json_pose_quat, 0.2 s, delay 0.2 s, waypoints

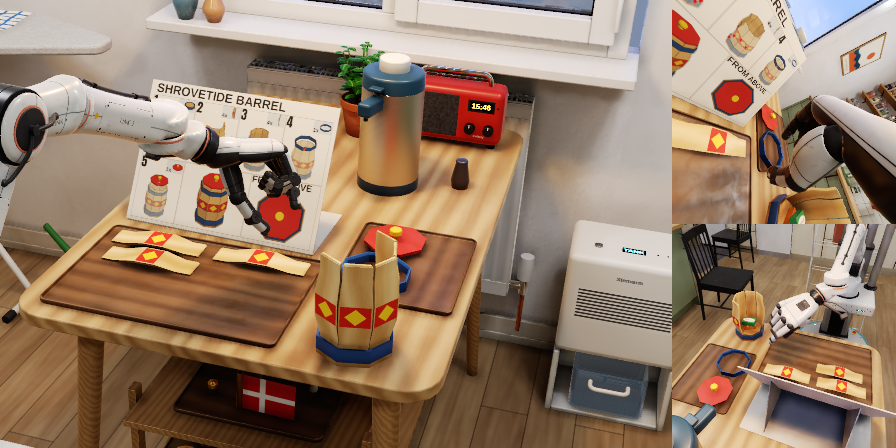R 764 -236 902, 3 -48 -88, 87 -42 26, 38, tips 21 25 177, 22 107 178, 9 62 105, -14 57 94, -30 55 85. Base. Camera -829 -774 1772, 85 23 -47, 28 -96 4
{"arm": {"position": [0.764, -0.236, 0.902], "rotation": [0.221, 0.835, 0.490, -0.115], "gripper": 0.038, "thumb": [0.021, 0.025, 0.177], "index": [0.022, 0.107, 0.178], "middle": [0.009, 0.062, 0.105], "ring": [-0.014, 0.057, 0.094], "little": [-0.030, 0.055, 0.085]}, "base": [0.000, 0.000, 0.000]}

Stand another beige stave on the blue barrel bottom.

{"arm": {"position": [0.804, -0.194, 0.852], "rotation": [0.283, 0.694, 0.612, -0.252], "middle": [0.009, 0.062, 0.104], "little": [-0.030, 0.056, 0.084]}}
